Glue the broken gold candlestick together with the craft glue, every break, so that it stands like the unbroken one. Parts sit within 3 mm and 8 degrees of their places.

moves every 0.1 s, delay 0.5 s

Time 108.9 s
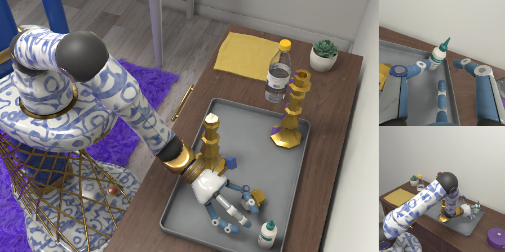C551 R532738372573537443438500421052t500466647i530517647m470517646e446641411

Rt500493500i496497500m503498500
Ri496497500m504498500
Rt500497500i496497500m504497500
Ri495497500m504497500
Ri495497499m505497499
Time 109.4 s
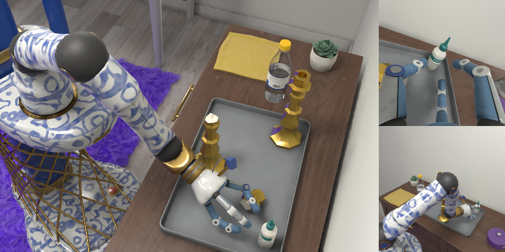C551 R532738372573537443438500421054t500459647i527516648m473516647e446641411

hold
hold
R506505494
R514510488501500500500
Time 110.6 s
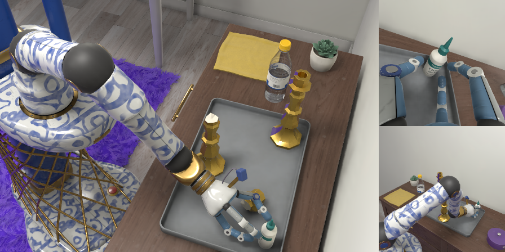C551 R538742367573537443438500421045t500451647i518510647m481511647e449647409

R499500501
hold
R499500501
hold
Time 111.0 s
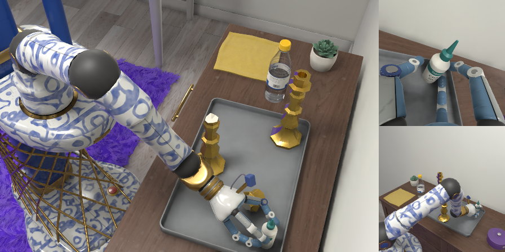C551 R543744365573537443438500421045t500451647i518510647m481511647e451650409

Rt500509500
Rt500508501
Rt500508501
Rt500508501
Rt500509500
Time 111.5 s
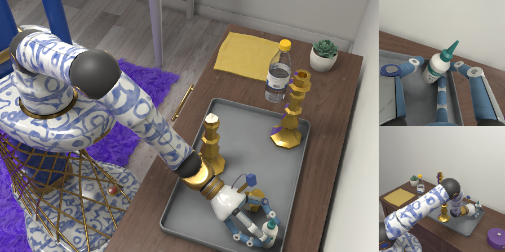C551 R543744365573537443438500421045t500451647i518510647m481511647e451650409

Rt500509500
Rt500510499m501499500
Rt500511498m501498500
Rt500511497i500497499m502496499
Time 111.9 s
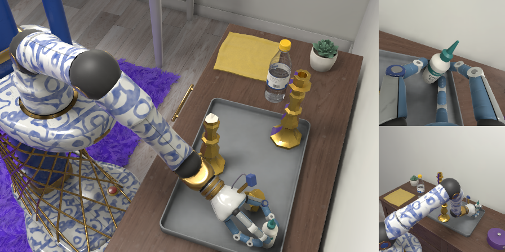C551 R543744365573537443438500421039t500460648i518510647m481511647e451650409

Ri499494499m502493499
Ri499492498m503491498
Ri498491498m503490498
hold
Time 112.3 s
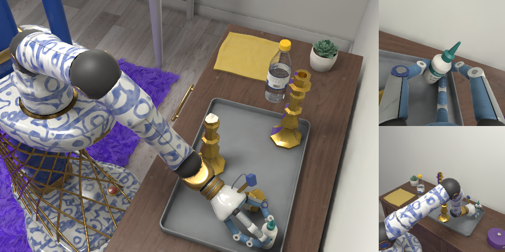C551 R543744365573537443438500421037t500466649i518512647m481513647e451650409

R498490503498500502500
R497473505495499504500
R494457511488497508500
R490449518480495513500
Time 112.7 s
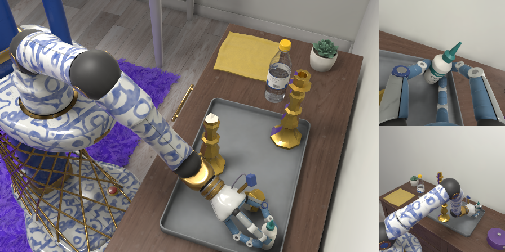C551 R543744365573537443438500421036t500467648i519512647m482513647e451650409

R488446523474493518500
R486447526470493521500
R485449526469494523500
R486452527469495524500
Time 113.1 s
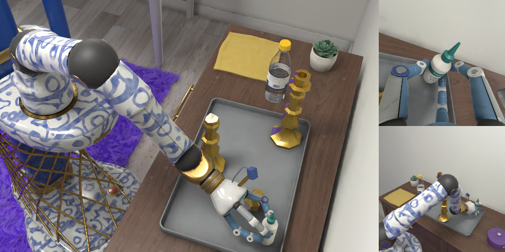C551 R542737366572537442439493421036t500465648i518511647m482511647e451645411

R486456527470495525500
R486461527470495525500
R485465527471496526500
R485469527471497527500
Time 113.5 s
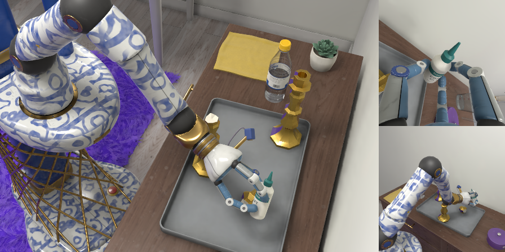C551 R538717374570533437453455424036t500465648i518511647m482511647e448627429

R485473527472497527500
R486478527473497528500
R486482527473498529500
R486486527473499529500
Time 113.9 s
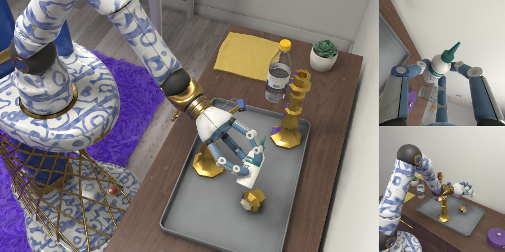C551 R531697386564526428487411456035t500465648i518511647m482511647e441615448

R486491527474499529500
R486495527474500530500
R486499527475501531500
R486504527476501531500
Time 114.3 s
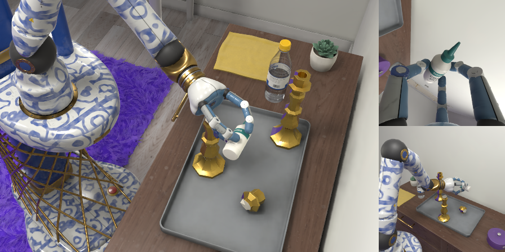C551 R525685396559521422526404494035t500465648i518511647m482511647e433610459

R488509523480501526500
R491512516486501519500
R495512510492501512500
R497508506496501506500
